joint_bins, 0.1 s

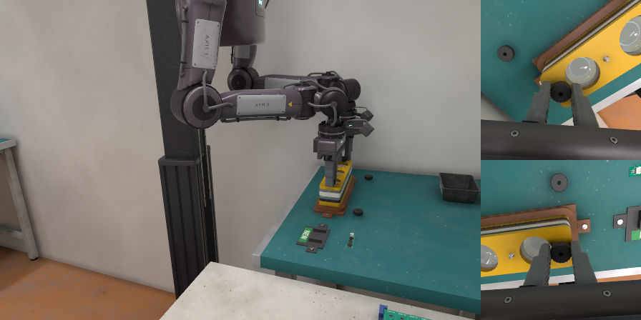R joints -12 9 -39 103 39 -88 16, 317 -73 88, 0 0 -100, -26 -96 0, 24. L joints -12 3 -11 101 -37 -89 -7, 361 128 88, 0 0 -100, -81 -58 0, 24. Torso joints 902. Base. Camera 278 -992 446, -21 93 -31, 98 20 -5

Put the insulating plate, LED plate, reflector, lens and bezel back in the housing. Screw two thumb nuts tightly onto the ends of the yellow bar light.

131 126 124 125 150 128 153 36 132 127 131 125 105 128 104 34 128 128 128 128
